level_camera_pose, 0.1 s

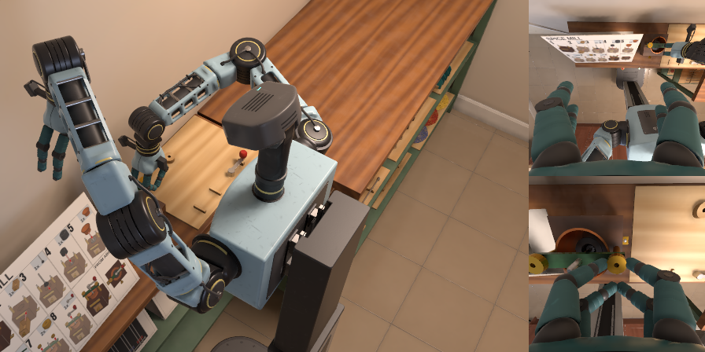R -173 1407 1163, 0 100 0, 52 0 86, 20, tips 18 -18 130, 19 18 131, -19 6 127, -19 -6 127. L -275 989 891, 0 100 0, 51 0 86, 112, tips 19 66 131, 19 -66 131, -19 -66 131, -19 66 131. Base. Camera 1572, 7 76 65, 100 -9 0
R457852541500600500552500586020t500500500i500500500m500500500r500500500 L431747473500600500551500586112t500500500i500500500m500500500r500500500 B500500500

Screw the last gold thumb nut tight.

R457852542500600500523500597027t500496500i500505500m500507500r500493500
